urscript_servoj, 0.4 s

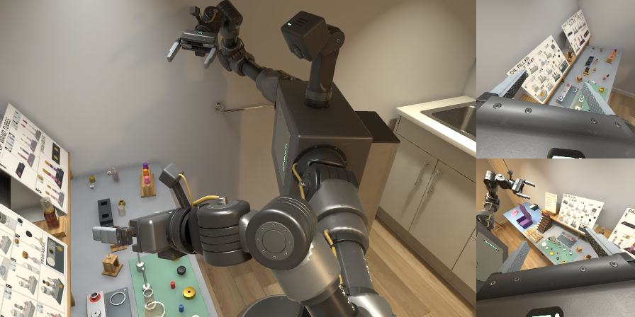R joints 92 61 -28 127 -66 30 -65, 409 -202 648, 31 88 -37, 95 -32 4, 110. L joints 12 84 39 128 -68 15 -94, 452 412 557, 77 -49 -42, -63 -69 -36, 110. Torso joints 851. Base. Camera 296 842 978, -4 -83 -55, -100 3 3
servoj([1.6059, 1.0564, -0.4807, 2.2110, -1.1493, 0.5268, -1.1414]) # right
rq_move(0) # right
servoj([0.2076, 1.4627, 0.6892, 2.2313, -1.1955, 0.2626, -1.6467]) # left
rq_move(0) # left
set_torso([0.851])
set_base([0.000, 0.000, 0.0000])

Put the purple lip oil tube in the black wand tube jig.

servoj([1.6067, 1.0595, -0.4790, 2.2103, -1.1495, 0.5296, -1.1417]) # right
servoj([0.2085, 1.4645, 0.6891, 2.2348, -1.1943, 0.2618, -1.6423]) # left
set_base([0.036, 0.003, 0.1873])
